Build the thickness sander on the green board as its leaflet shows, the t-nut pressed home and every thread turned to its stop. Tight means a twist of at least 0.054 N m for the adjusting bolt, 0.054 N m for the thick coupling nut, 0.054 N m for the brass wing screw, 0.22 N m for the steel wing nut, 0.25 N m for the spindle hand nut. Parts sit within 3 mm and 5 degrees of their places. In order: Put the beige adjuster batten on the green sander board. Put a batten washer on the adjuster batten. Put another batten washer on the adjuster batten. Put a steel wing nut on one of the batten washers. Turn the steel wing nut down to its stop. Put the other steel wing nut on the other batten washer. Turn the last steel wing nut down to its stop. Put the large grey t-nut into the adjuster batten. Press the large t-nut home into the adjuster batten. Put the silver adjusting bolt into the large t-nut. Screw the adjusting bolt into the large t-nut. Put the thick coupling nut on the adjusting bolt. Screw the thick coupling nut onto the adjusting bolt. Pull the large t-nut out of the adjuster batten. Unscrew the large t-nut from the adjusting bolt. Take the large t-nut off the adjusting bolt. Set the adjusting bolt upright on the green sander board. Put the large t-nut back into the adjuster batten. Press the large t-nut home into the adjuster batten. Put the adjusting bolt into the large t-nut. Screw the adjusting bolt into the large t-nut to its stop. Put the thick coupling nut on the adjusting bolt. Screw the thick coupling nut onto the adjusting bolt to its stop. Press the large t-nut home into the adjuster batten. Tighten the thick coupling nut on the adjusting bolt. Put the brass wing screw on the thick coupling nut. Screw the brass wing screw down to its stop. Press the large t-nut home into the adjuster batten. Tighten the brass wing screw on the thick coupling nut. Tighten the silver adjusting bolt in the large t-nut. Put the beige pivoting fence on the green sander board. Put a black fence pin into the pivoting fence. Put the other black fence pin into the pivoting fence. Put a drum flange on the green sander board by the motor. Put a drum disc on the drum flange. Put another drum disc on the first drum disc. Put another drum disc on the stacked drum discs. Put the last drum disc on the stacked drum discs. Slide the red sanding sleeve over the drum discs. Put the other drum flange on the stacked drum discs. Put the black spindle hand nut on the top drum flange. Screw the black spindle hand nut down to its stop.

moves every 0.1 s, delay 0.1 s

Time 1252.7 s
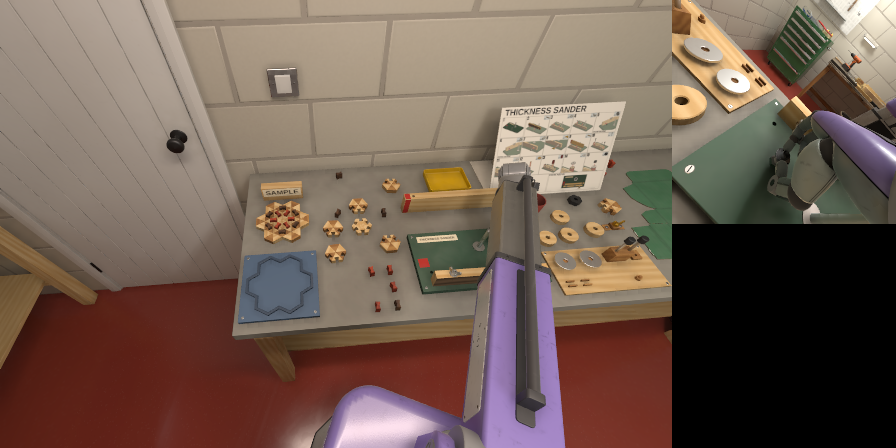C552 R627698379500600500526500404001t518532604i519562605m506533579r492529572l483530563e606643382

hold
R501502499500495500500m500500497r500500497l500501499
R501502498500481500500
R501502498501466500500
R501502498501454500500i500495498m500500498r500500497l501500500
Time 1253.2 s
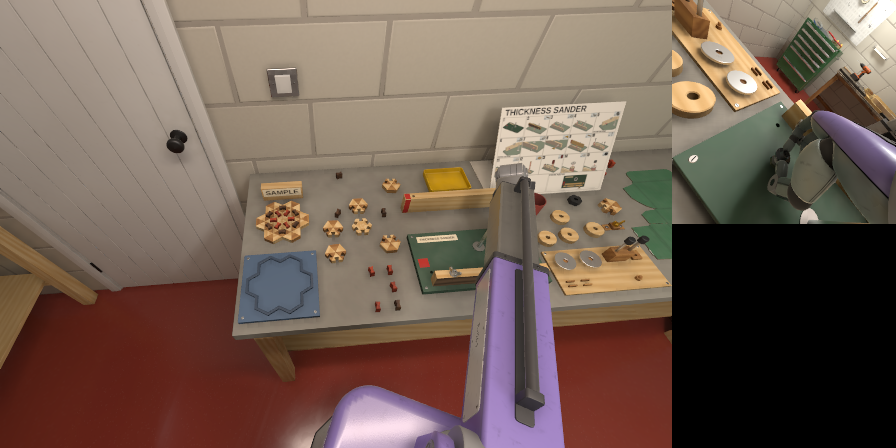C552 R627698379500600500542500409000t518532604i519562605m506533575r492529568l483531560e604643381

R501502498500448500500
R501502498500445499500
R502502498500445499500
R502502498501445500500
R502502499501445500500t499503498i501494497m500500499r500500497l501500499
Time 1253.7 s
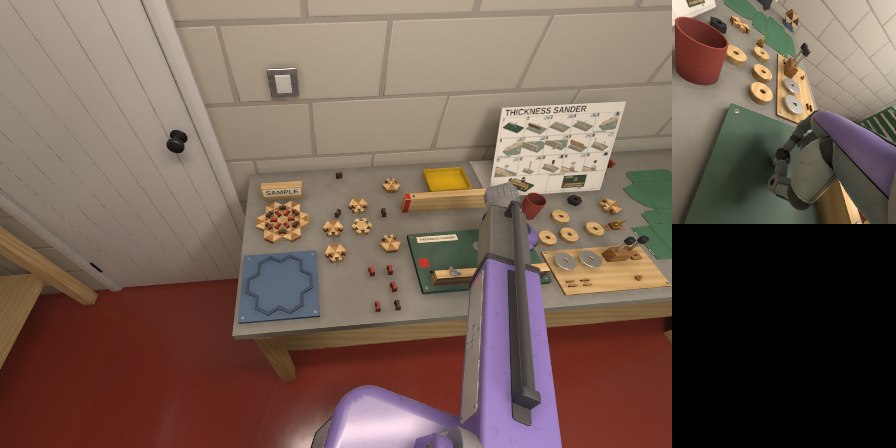C552 R628698379500600500597500476000t518532604i518562605m506533573r492529567l483531559e592643362

R501502499501445500500
R501502500501446500500m501500498r500500497l500500499
R502502500501446500500
R502502500501447500500
R502502500501449500500
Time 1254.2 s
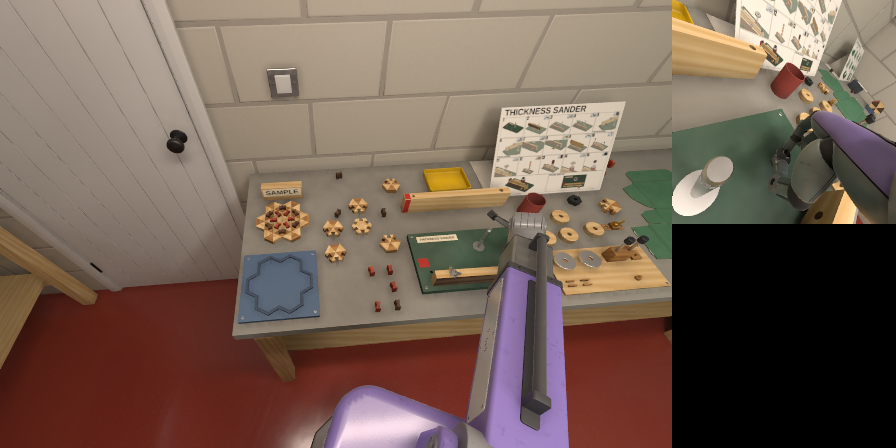C552 R629698379499600499577501564000t518533603i518563604m507533571r492529565l483531558e597642339

R501502500501449500500
R501502501501448500500t500502499m500500499r499500498l501500500
R501502501501446501500
R501502502501445501500
R500502502501445501500
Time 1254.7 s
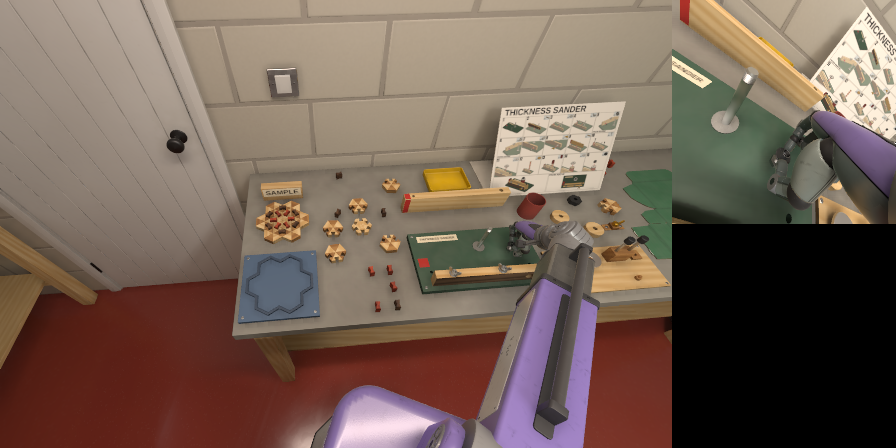C552 R629698380500600499498501600000t519533603i518563604m507533570r492529564l483531557e615642333

R500502502501445501500
R499502501500445501500
R499502501500445501500
R499502501500445501500
R499502501499445501500
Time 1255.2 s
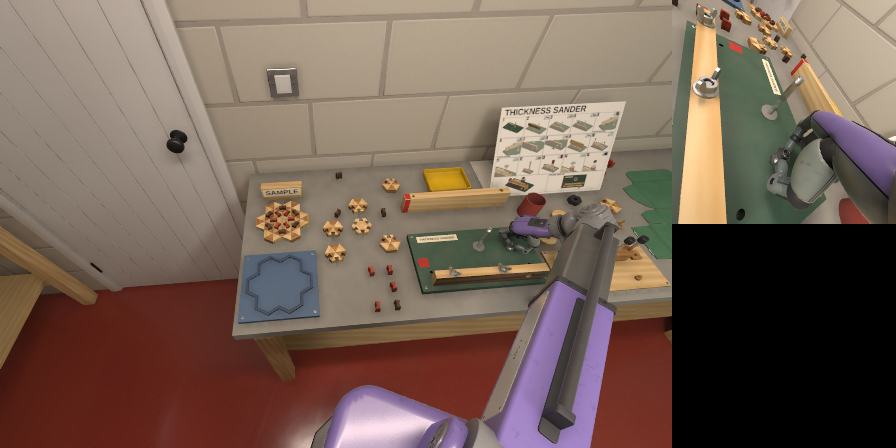C552 R628697380501600501418500557000t519533603i518563604m507533570r492529564l483531557e635643346

R498502500499446501500
R498502500499451500500
R499502500499459500500
R499502500499475500500
R500502500499489501500
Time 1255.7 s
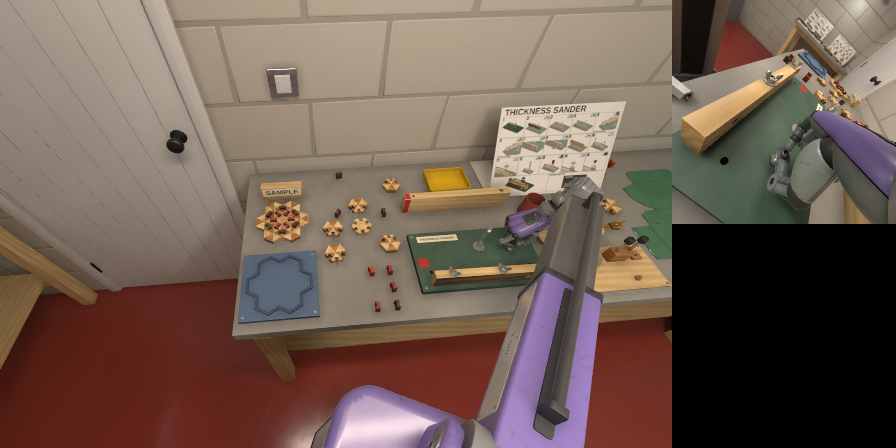C552 R628697381500600501402500480000t519533604i518563604m507533570r492529564l483531557e640643368

hold
R500502499
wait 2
R500501499t499501499i500497499r500500499
Rt500500501i500499500r500500501l501500500
R500500499t500499500i500501500r499500500l499500500
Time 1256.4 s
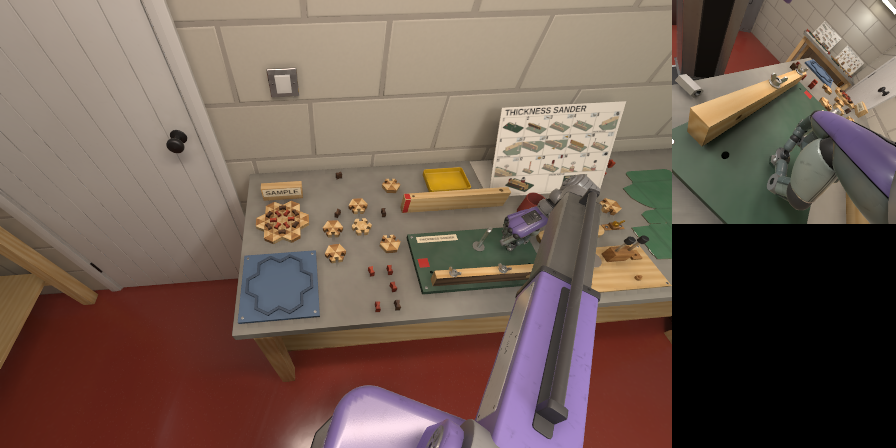C552 R628697381499600500403499475000t519533604i518563604m507533570r492529564l483531557e639643371

Rr500500499l499500500
Rt500498500i500502500r500500499l501500500
Rt500498500l501500500
Rt500495501i499506501m500500501r500500501l501500501
Rt499493500i498510501m499501508r500501505l500499505
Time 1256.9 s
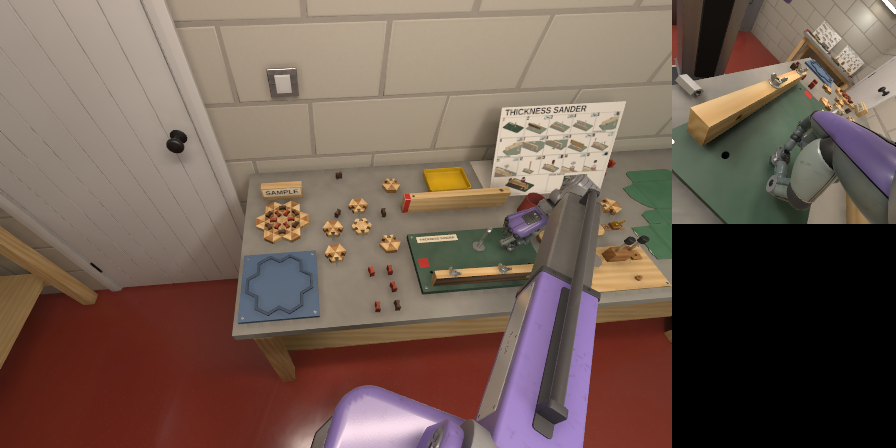C552 R628697380499600500403499475003t519530604i518564604m507533570r492529564l483531557e639643371

Ri498511501m499502509r500501506l500501509
Rt498496500i499505501m499502509l500501506
Ri500500501m500502508r499501503l500501504
R500499499500510499500i500498500m500502507r499501503l500500505
R501499498500528499500i500498500m500501505
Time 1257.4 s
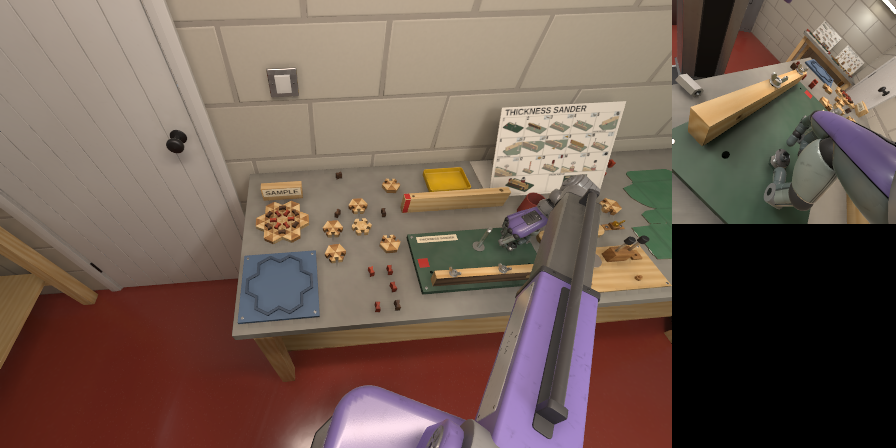C552 R628698380499600500403499475016t517523604i517574606m506535581r492530571l482531564e639644371

R502499497500544500500r500501503l500501505
R502499497501553500500r500501503l501501502
R502499498501558500500l501501502
R501499498501560500500r500500502l500501502
R501499498501560500500l500501502
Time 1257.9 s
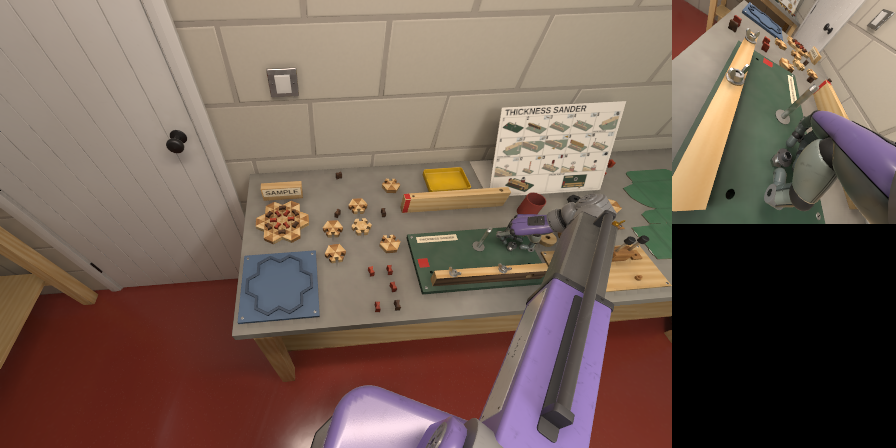C552 R628698380500600499411501546016t517523604i517573606m506536586r491531577l482532569e639643352

R500499498501559500500
R500499498501559499500
R500499497501560499500
R499498497501558499500
R499498498501555499500
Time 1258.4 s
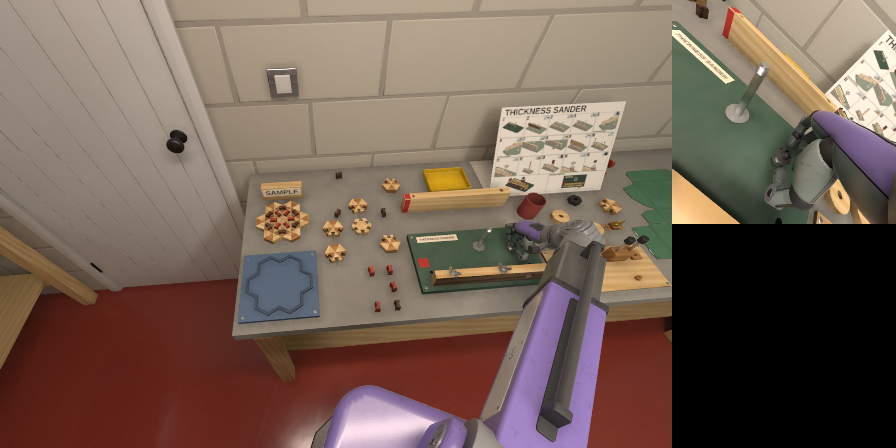C552 R629698379499600499493501600016t517523604i517573606m506536586r491531578l482532570e620643333

R499498499501552498500
R499499499500550498500
R499498499500550498500
R499499499500553499500
R499499500500557499500
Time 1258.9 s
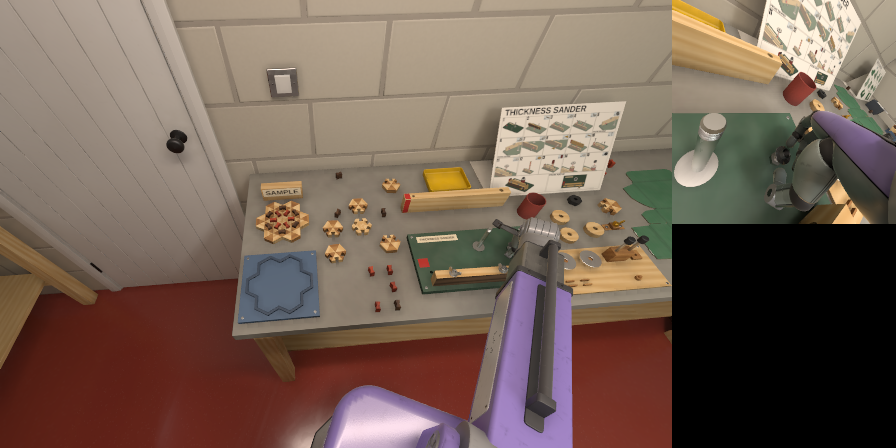C552 R629698379498600500575501567016t517523604i517573606m506536586r491531578l482532570e599642336

R499499500499559499500
R499498500498560499500
R499498500498560499500
R499498500499560499500
R499499500498559499500
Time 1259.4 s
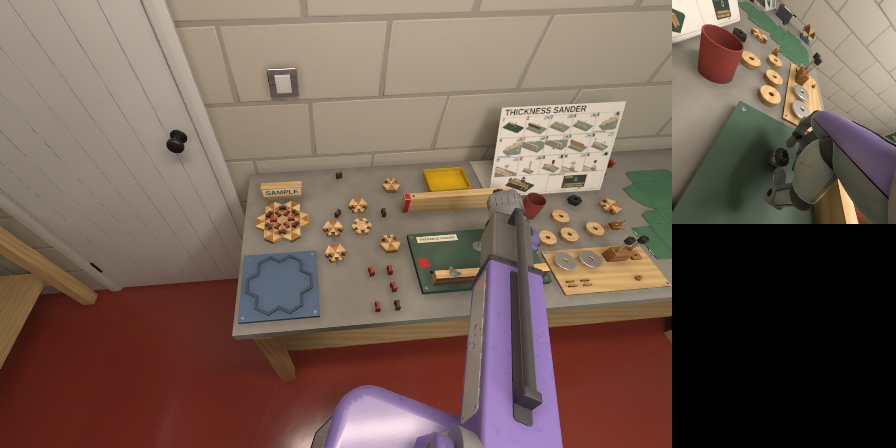C552 R628698378499600501596502472016t517523604i517573606m506536586r491531578l482532570e592642359

R499499501498559500500
R499499501498552501500
R500499500499542501500
R500498500499527501500
R500498500
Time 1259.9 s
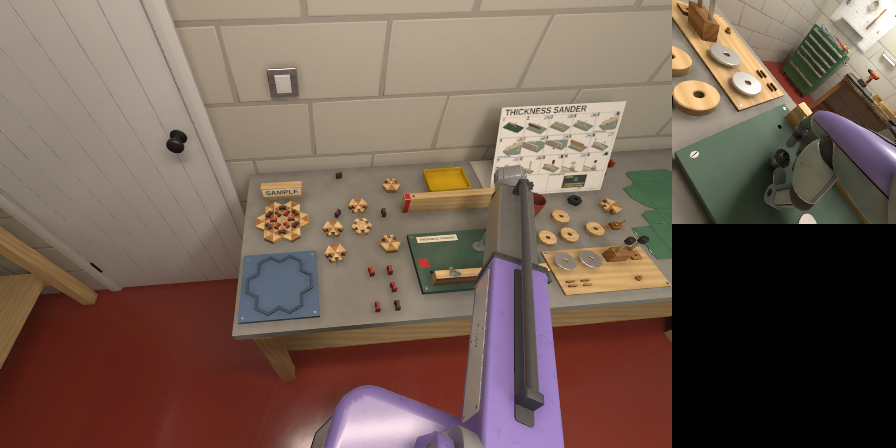C552 R628698379500600501536501407016t517523604i517573606m506536586r491531578l482532570e604643380

hold
hold
hold
Rt500503500i500497500
R500499500t501505500i501495500
Ri501495500
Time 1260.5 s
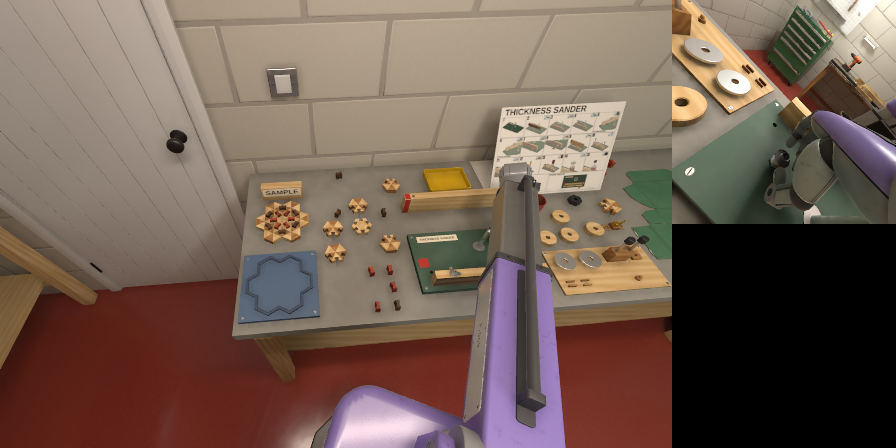C552 R628698379500600500526500404014t517524604i517571606m506536586r491531578l482532570e607643382

Ri501495499
Rt500502500i500495499
Rt500502500i501495499
Rt500503500i501495499
Rt500503500i501495499
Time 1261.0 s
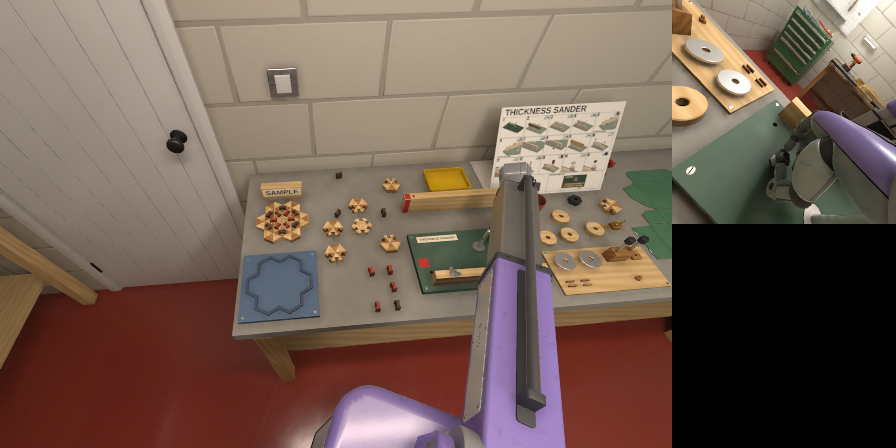C552 R628698379500600500526500404006t518529604i518563605m506536586r491531578l482532570e607643382

Rt500500499i500499499r500500499
R500500499t500502498i500497499m500499497r500499497l501499498
R500501499i500497499m500498496r500499496l502499496
Rt500504499i500496499m500498496r500499496
Rt500504499m500498496r500499496l502499496
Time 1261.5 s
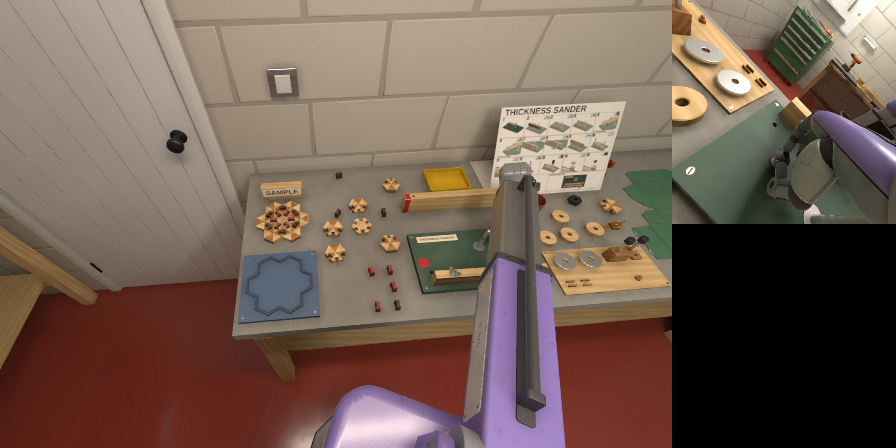C552 R628698379500600500526500404003t518530604i518561604m507535583r492530576l482531568e607643382

Ri501496498m500498496r500499496l501499496
Rm500499496r500499496
Rm500499496r500499496l501500498
Rm500500497r500499496l501501498
R501501499500498500500
R501501498500486500500m500500498r500500497
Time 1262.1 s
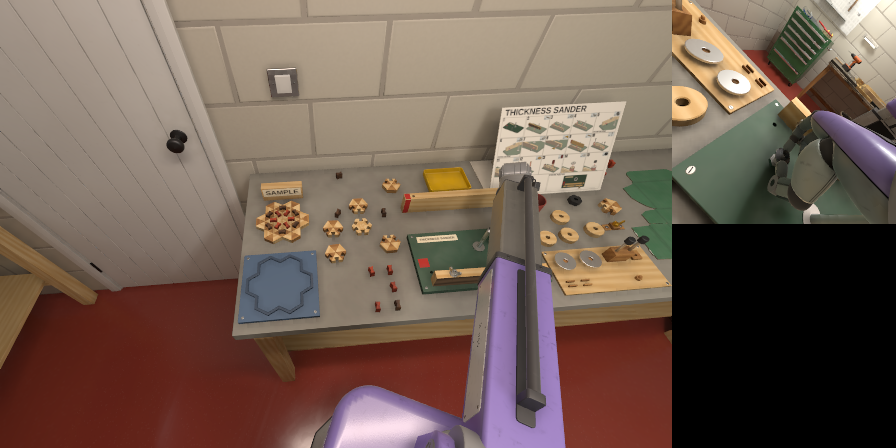C552 R628697379500600500526500404001t518532604i519562604m507532577r492529570l483530562e607643382

R501501498500471500500
R500501498501457500500
R501501498501449500500
R501501498500446500500i501494498m500500498r500500497l500500499
R501501498500445499500
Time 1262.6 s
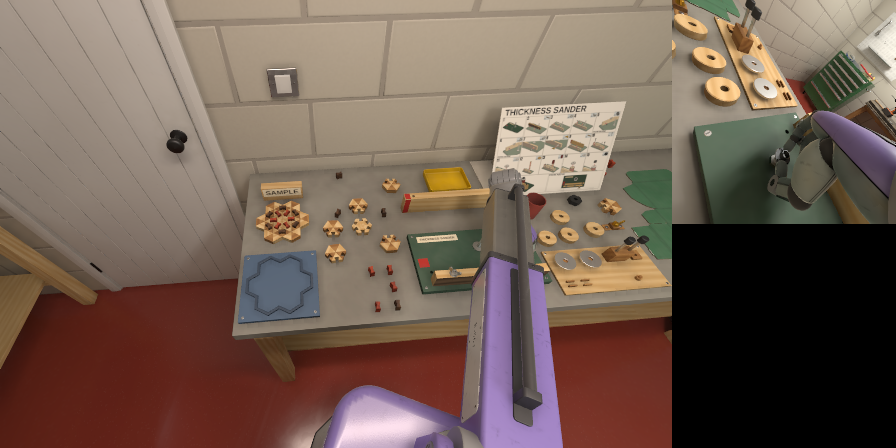C552 R628697379499600500571501430001t518532604i519562604m507532575r492529569l483531561e597643373

R501501499501444499500t500503498m500500497r500500496l500500498
R501502499501444500500
R501502499501445500500m500500497r500500497l501500499
R501502500501445500500
R501502500501446500500
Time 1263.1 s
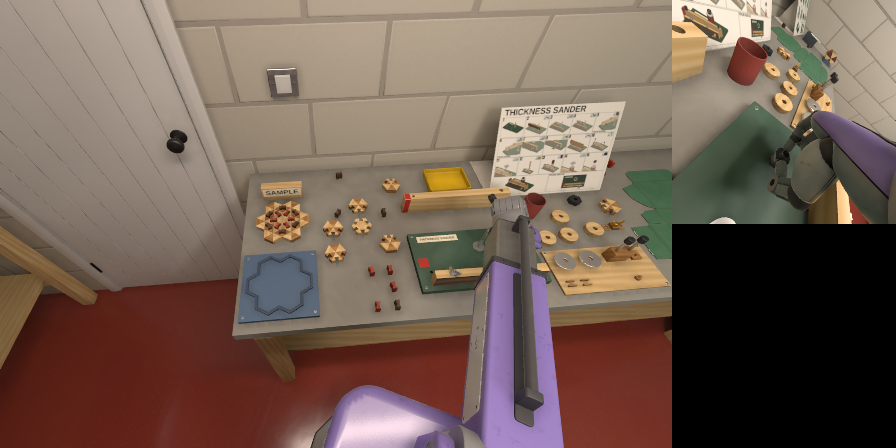C552 R629697379499600499599501517001t518532604i519562604m507533572r492529566l483531558e592642349

R501502500501447500500
R501502500502449500500
R501502500502449500500m500500501
R501502500501448500500
R501502500500446500500
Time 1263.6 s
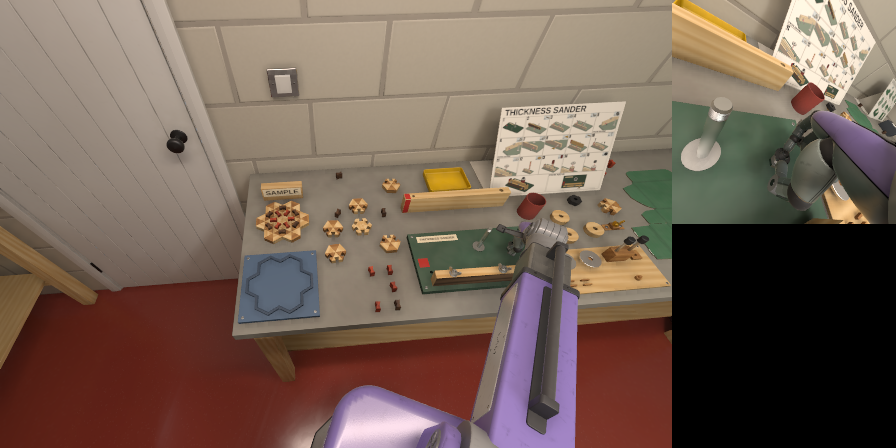C552 R629697379500600500548500588000t518532604i519562604m507533570r492529565l483531557e605642333

R500502501501445501500
R500502501501445501500
R500502501501444501500
R500502501500445501500i500495498m500500501r499501499l500500502
R499502501500444501500
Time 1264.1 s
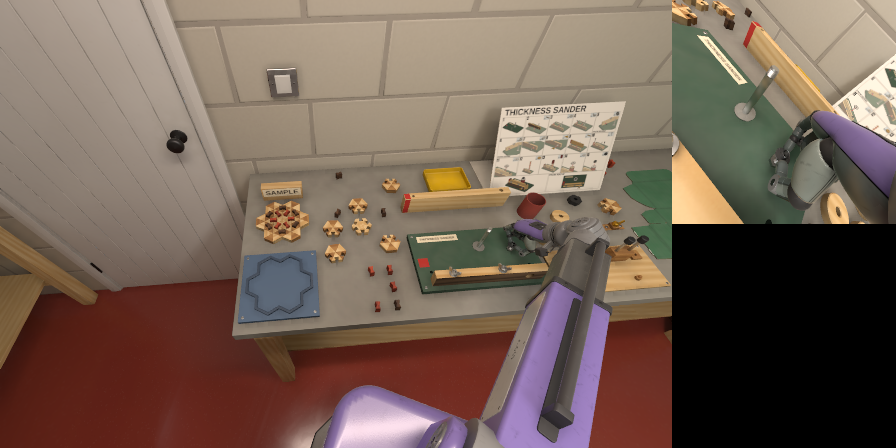C552 R629697380501600500458500591000t518532604i519562604m507532571r492529565l483531557e627642337

R499501501499445501500t500502499m500500502r499501500l500500503
R498501500499445501500
R498501500499446501500
R499501500499450501500
R499501500499456500500
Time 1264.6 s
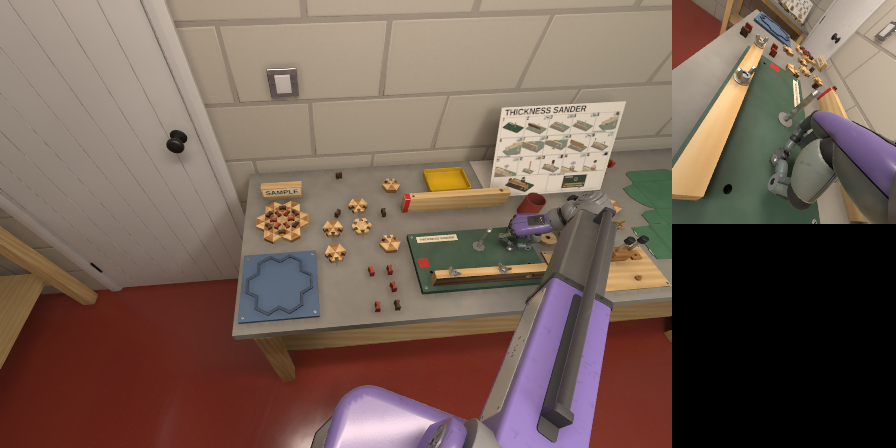C552 R628697380500600501402500519000t518533604i518561604m507532573r492530566l482531559e640643359

R499501499499470500500
R499501499500486500500
hold
R500501499500499500500
hold
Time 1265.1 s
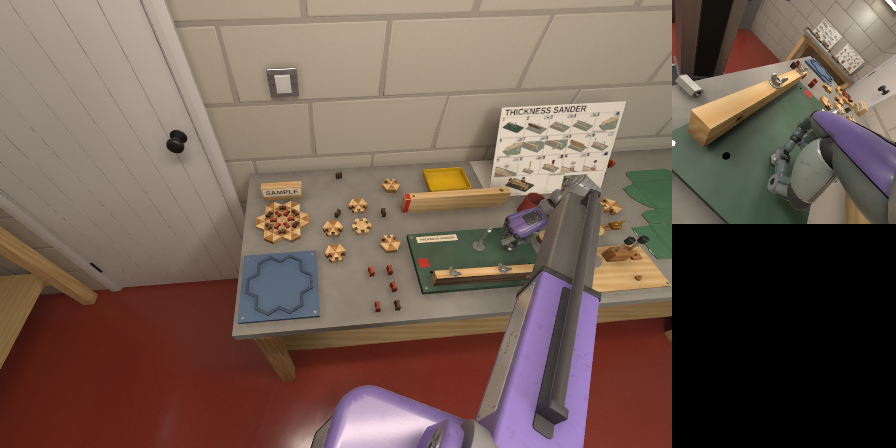C552 R628697380500600501403500476000t518533604i518561604m507532573r492530566l482531559e639643370

hold
R500500499
R500499499
R500498499
R500496499
R500495499
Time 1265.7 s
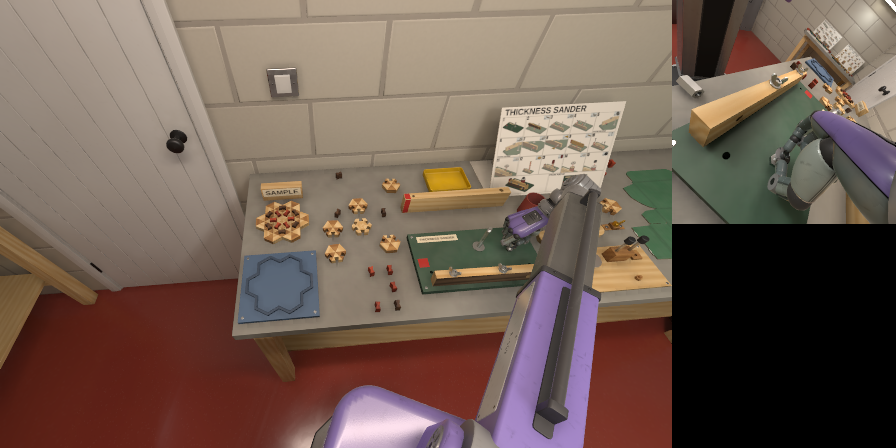C552 R628697380500600500403500476000t519533604i518561604m507532573r492530566l482531559e639643370

R500496499
hold
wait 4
R500500499
R500502499
R500503499
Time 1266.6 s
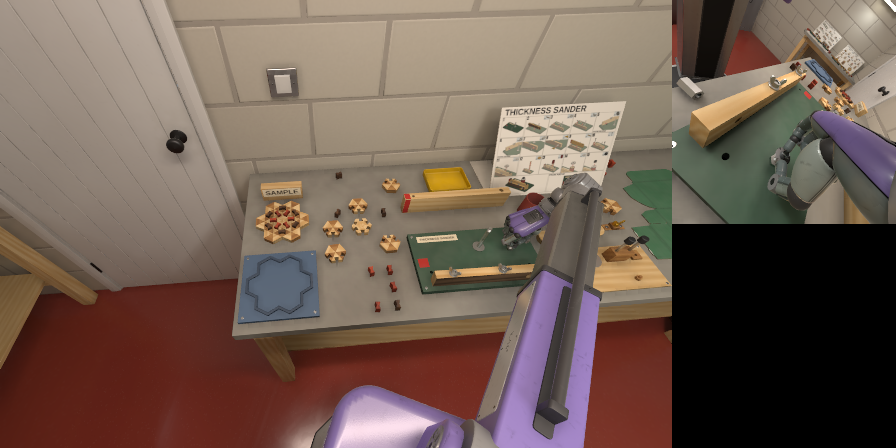C552 R628696380500600501403500476000t519533604i518561604m507532573r492530566l482531559e639642370

R500502499
hold
hold
Rt498501498i501495498m500501501
hold
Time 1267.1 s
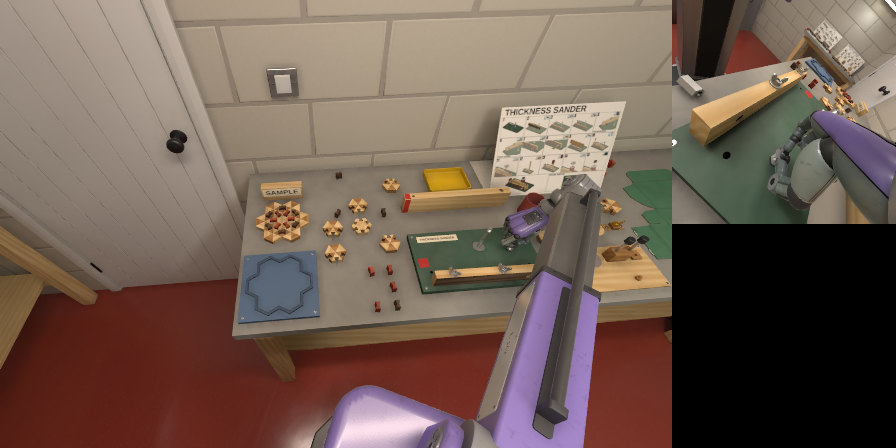C552 R628697380500600501403500476000t518533604i518561604m507532573r492530566l482531559e639643370

hold
Rt500501499i500498499r500500499
Rt501500500i500501500m500499499r500500499l500500499
Rr500500499l500500499
Rt501499500i500501500r499500500l500500501
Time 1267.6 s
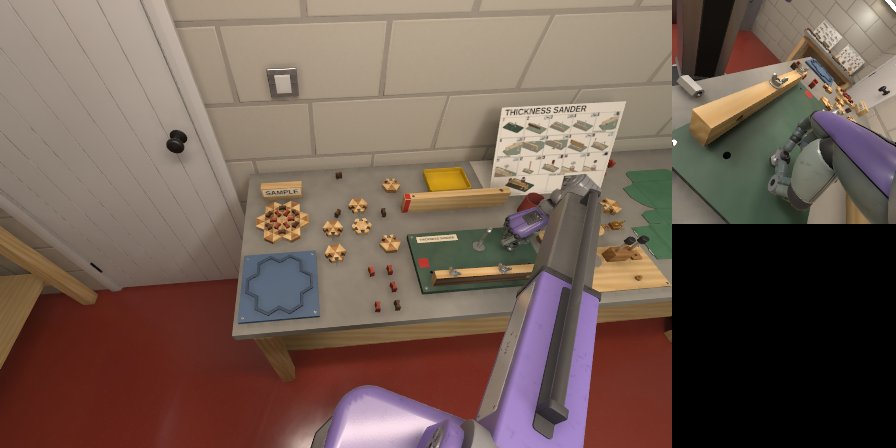C552 R628697380500600501403500476000t518532604i519562604m507533573r492530566l482531559e639643370

Rt500498500i500502500r500500501l500500501
Rt500498500r500500501
Rt500495501i499506501m500500501
Rt499493500i498511501m500502507r500500504l501500502
Rt499494500i498512501m500502509r500500506l501500506
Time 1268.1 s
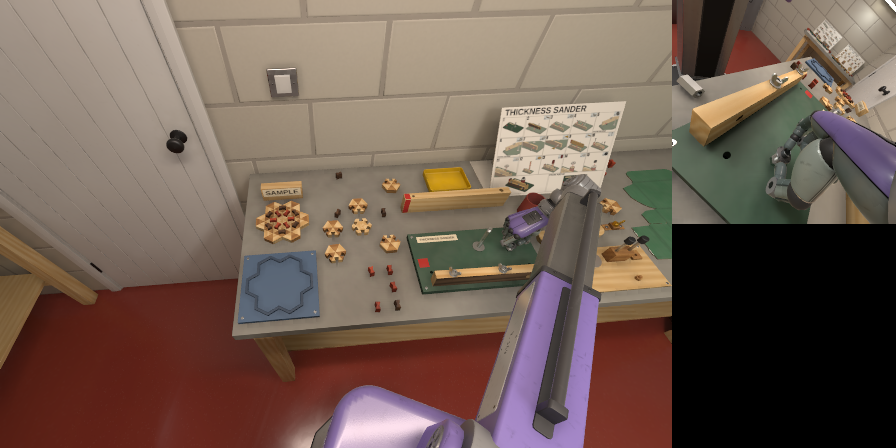C552 R628697380500600501403500476006t518528605i518566604m507532574r492530567l482531559e639643370

Rm499503509r500500506
Rt499499500i500501500m499502507r500502506l500502505
Ri500497500r500501503l500502504
Rm500501503r499501503l500501505
Ri500498500l500500504
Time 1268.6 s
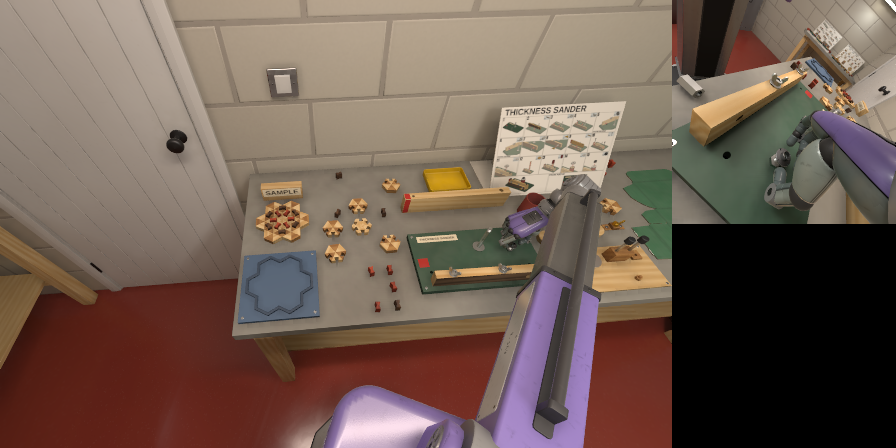C552 R628697380500600501403500476016t517523604i517574605m506535585r492531576l482532567e639643370

hold
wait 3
R501499498500518500500
R502500497500537500500
R502500497500551500500
R502499498500557500500
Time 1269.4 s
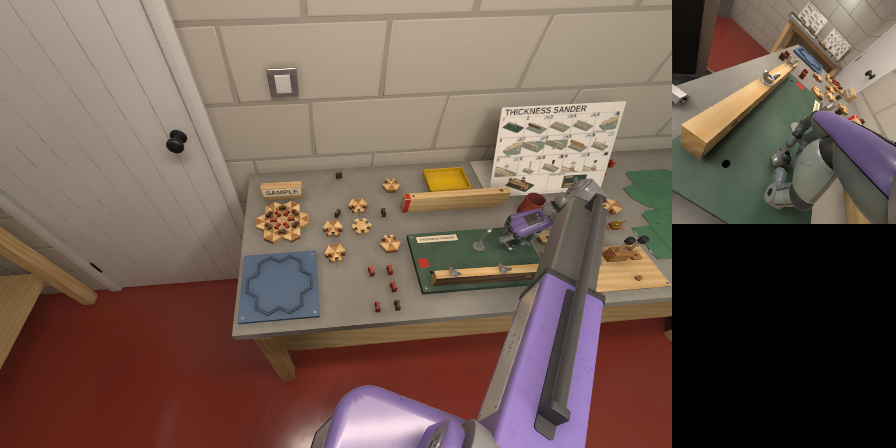C552 R628697380500600500400500499016t517523604i517573605m506536586r491531578l482532570e641643364

R501498498501560500500
R501498498501560500500
R501499498501560500500
R501499498501559500500
R500499498501560499500
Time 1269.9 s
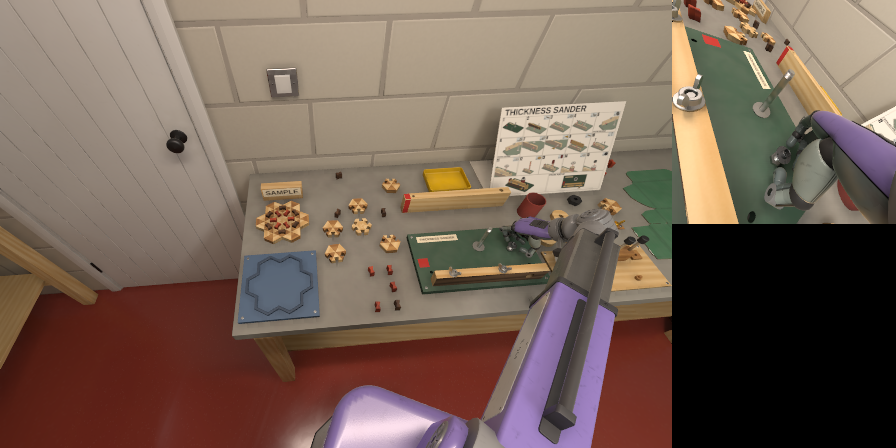C552 R629698379499600499445501584016t517523604i517573605m506536586r491531578l482532570e632643340

R499498498501560499500
R499498498501557498500
R499498498501553498500
R499498499501551498500
R499498499500550499500
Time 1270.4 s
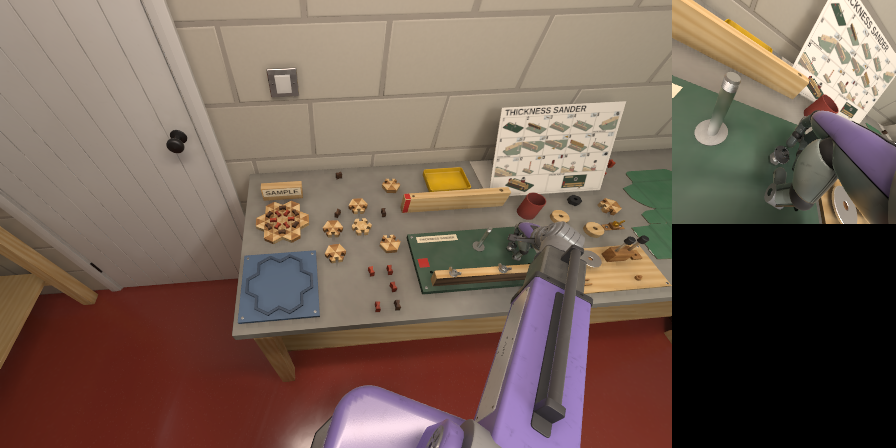C552 R629698378498600499540501591016t517523604i517573605m506536586r491531578l482532570e608642332

R499499500500552499500
R499499500500555498500
R499498500500558498500
R499498500499559498500
R499498500499560499500
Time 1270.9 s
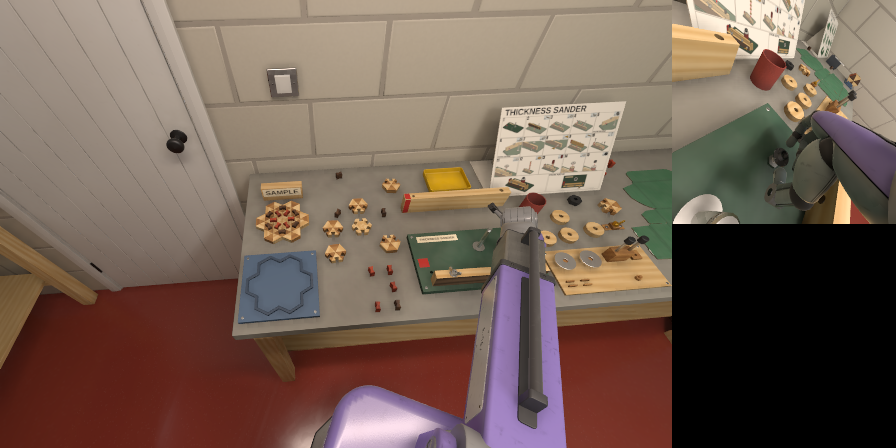C552 R629698378498600501597501523016t517523604i517573605m506536586r491531578l482532570e593642345

R499499500499559499500
R499499500499559500500
R499499501498560500500
R499499501498557501500
R500498501499548501500
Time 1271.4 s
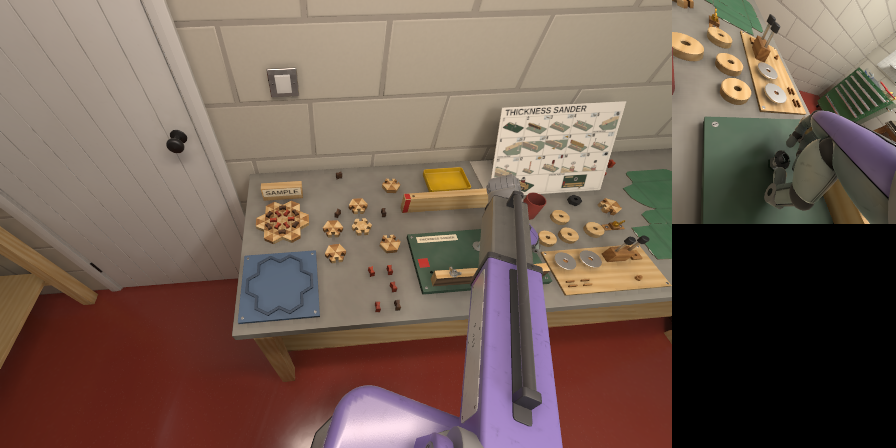C552 R628698378500600502570501429016t517523604i517573605m506536586r491531578l482532570e597643371

R500498500499535501500
R500498499499519500500
hold
hold
hold
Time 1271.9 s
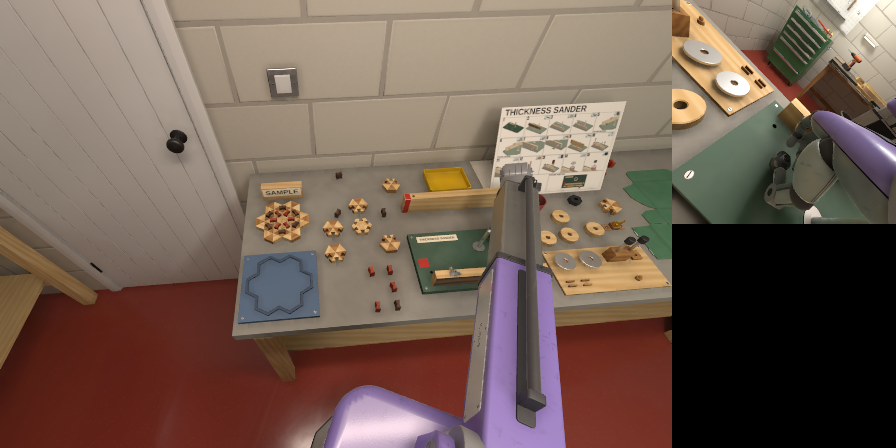C552 R628697378500600500526500403016t517523604i517573605m506536586r491531578l482532570e607643381

hold
R499499500
R498499500
R498499500
hold
hold
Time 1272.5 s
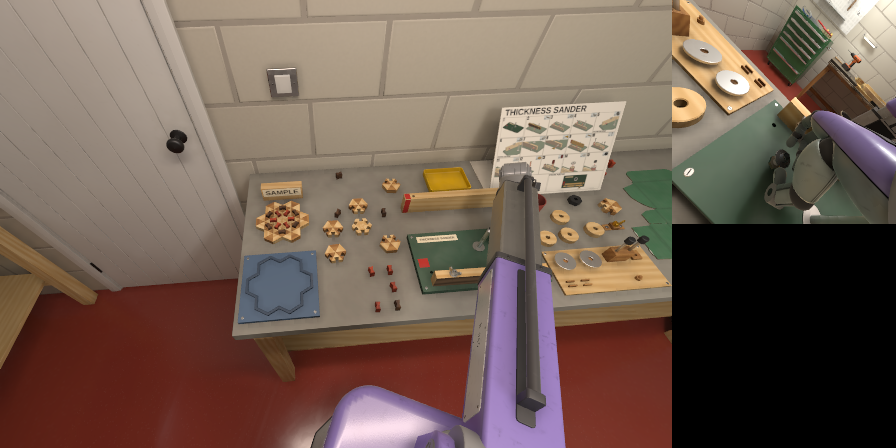C552 R627697379500600500526500403016t517523604i517573605m506536586r491531578l482532570e606643382

Rt500501500i500498500
Rt501504500i501495500
hold
Rt501504500i501495500
Ri500495500
Rt500502500i500495500
Rt500502500i501495499
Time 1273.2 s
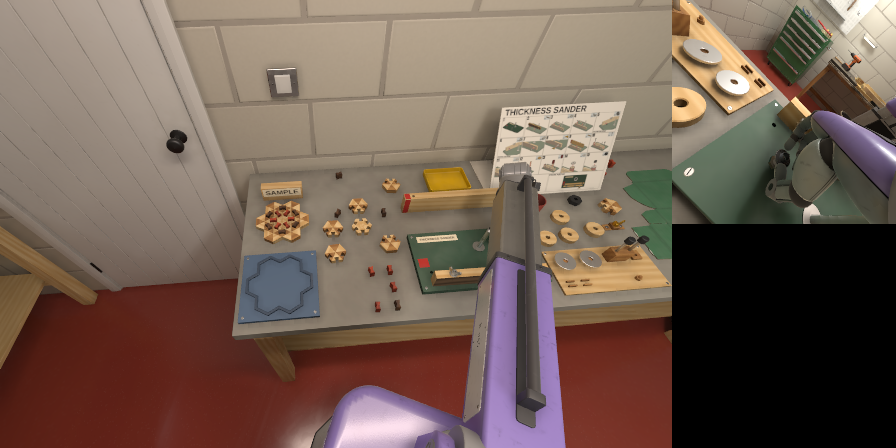C552 R627697379500600500526500403007t518528604i518565605m506536586r491531578l482532570e606643382

Rt500503500i501495499
Rt500499499i500499499
Rt500502498i500497498m500500499r500500498l501500500
Rt500503498m500498496r501499496l501499497
Rt500504498i501496498l501499496
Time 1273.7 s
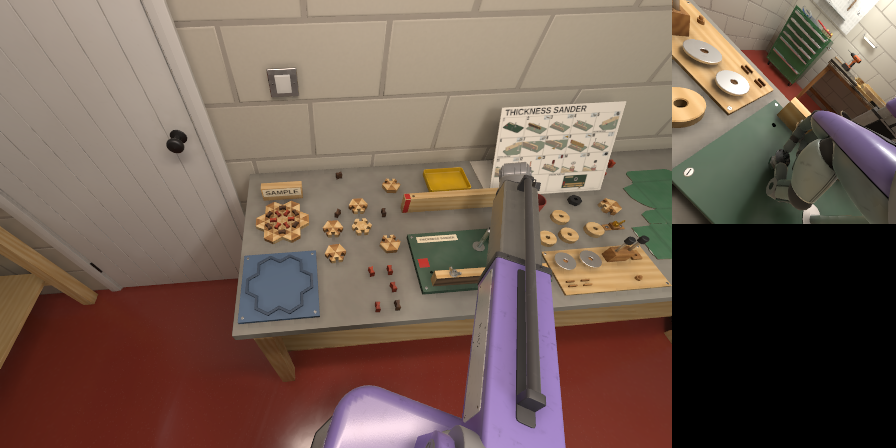C552 R627697379500600500526500403004t518529604i518561604m506536586r491531578l482532569e606643382

Ri501496499m500498496r500499496l501499496
Rt500503499i501495498m500498496r500499496l501500496
Rm500499496r500499496l501500497
Ri501494497m500499496r500499496l501500497
Rm500499496r500499496l501500497
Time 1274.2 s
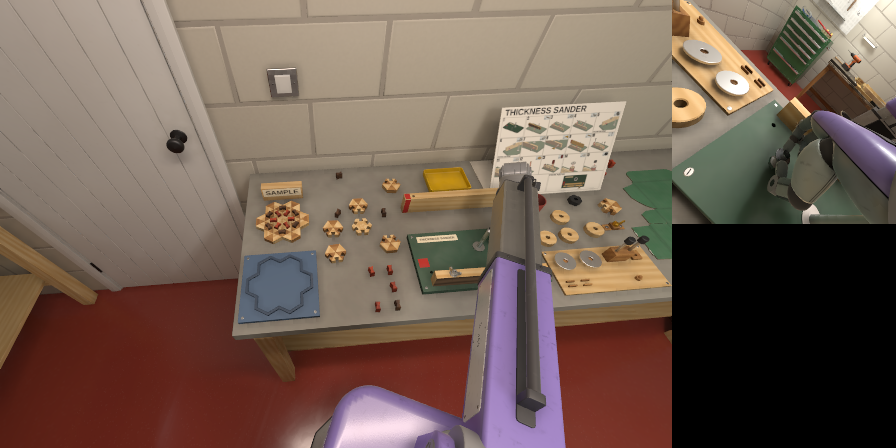C552 R627697379500600500526500403001t518532604i519562605m506533579r492529572l483531563e606643382

Rm500499496r500499496l501500497
R501501499m500499496r500499496l501500497
hold
Rm500500497r500500497l500500498
hold
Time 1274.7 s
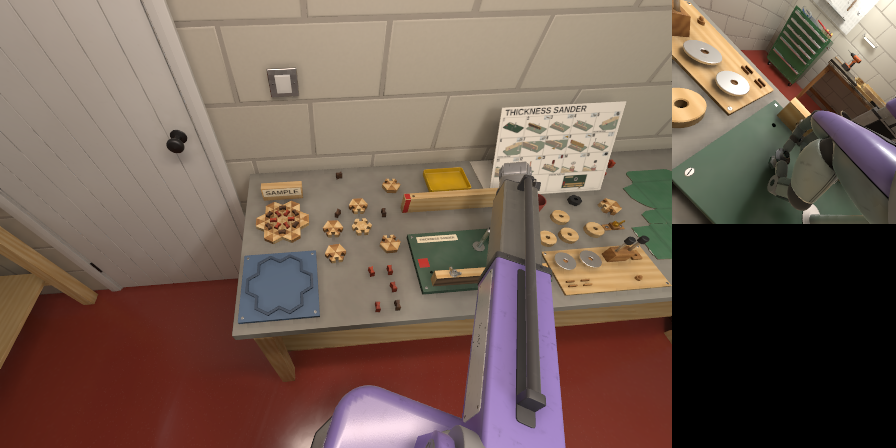C552 R628697379500600500526500403000t518532604i519562605m507532573r492528566l483531558e607643382

hold
R500501498500485501500m500501498r500500497
R501501498500470501500
R501501498500456500500
R501501498501449499500
R501501498501445499500m500500502r499501499l501500502
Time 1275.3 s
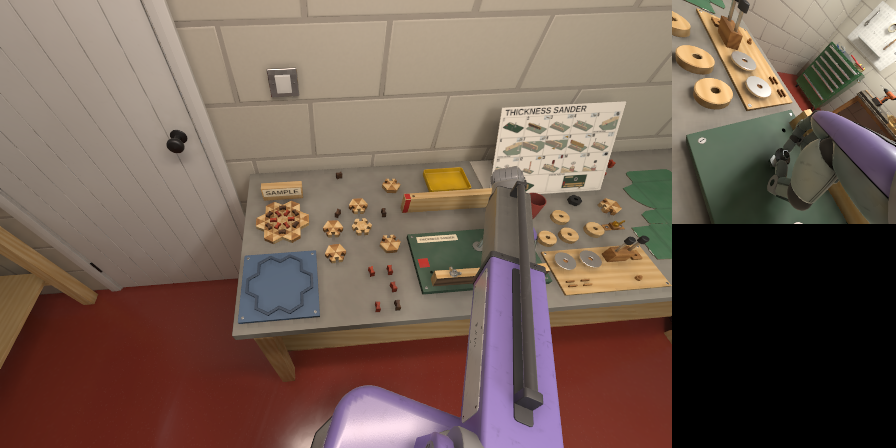C552 R628697379499600500565500424001t518532604i519562604m507533570r492528565l483531557e600642377

R502501499501446500500
R502501499500445500500
R502501499501445499500t500501499m500500502r500501500l500500503
R502501499501444499500
R501501500501444500500t500503498m500500501l501500502
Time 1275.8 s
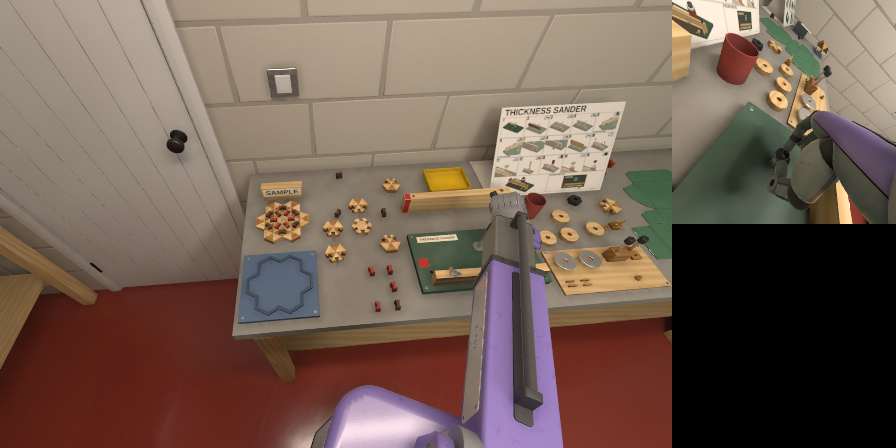C552 R629697379499600500600501507001t518532604i519562604m507533573r492529566l483531558e592642353

R501501500501446500500m500500499r500500497l501500500
R501501500502447500500t500502498i501495499r500500498l501500500
R501501501502449500500
R501501501501450500500
R501501501501448500500
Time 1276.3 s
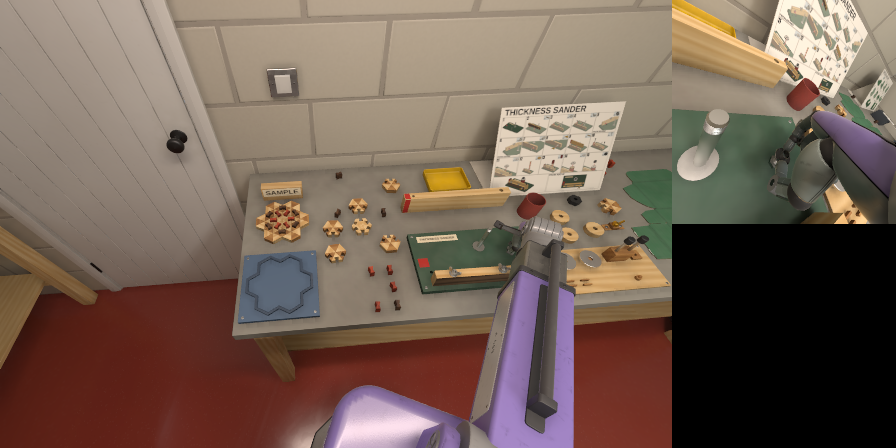C552 R629697379500600499555501583000t518532604i519562604m507533572r492529566l483530558e602641335

R501501501501447501500
R500501501501445501500t499503499i500495498m500500498r499500497l501501499
R500501501501445501500
R500501501501444501500
R499501501500445501500
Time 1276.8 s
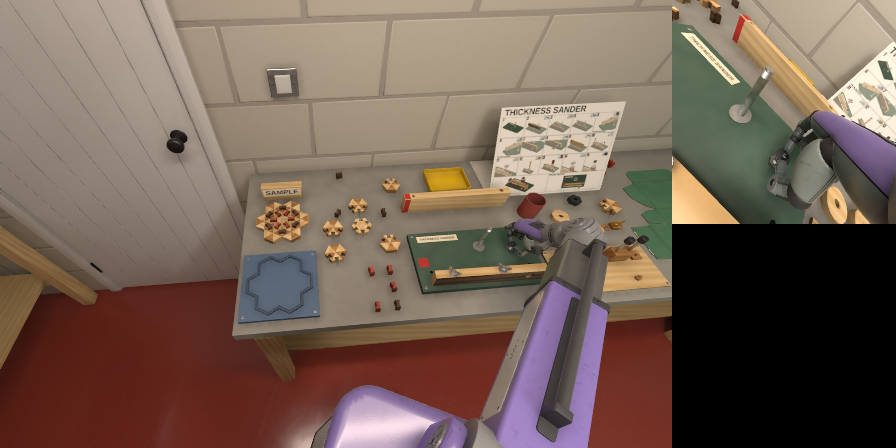C552 R629697380501600500467500594000t518532604i518562604m507533571r492529564l483531557e623642335

R499501501500445501500
R499501501500445501500
R499501501499445501500
R498501500499446501500
R498501500499450501500
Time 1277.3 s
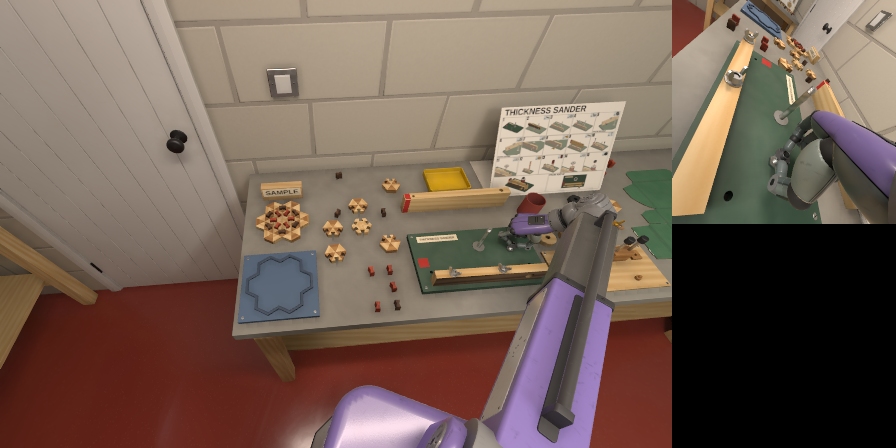C552 R628697380501600501404500528000t518532604i518562605m507533570r492529564l483531557e639642354

R498501500499456501500
R499501500499470500500
R499501499499486500500
R500501499
hold
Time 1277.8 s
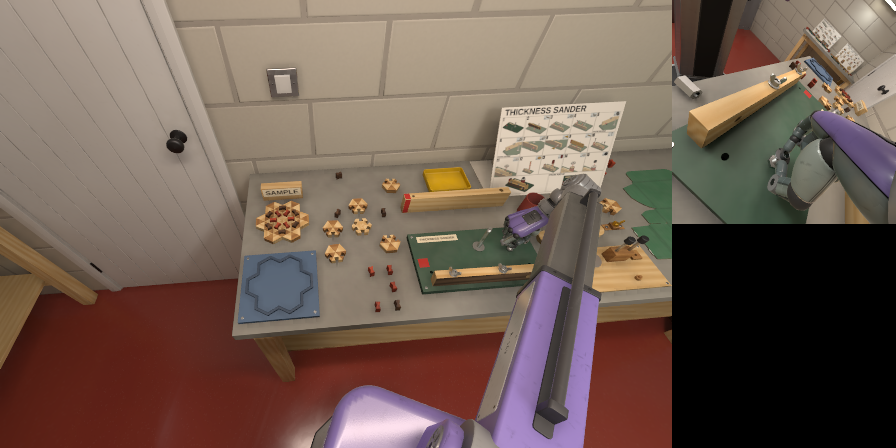C552 R628697380500600501403500476000t518532604i518562605m507533570r492529564l483531557e639643370

hold
hold
hold
hold
hold
hold
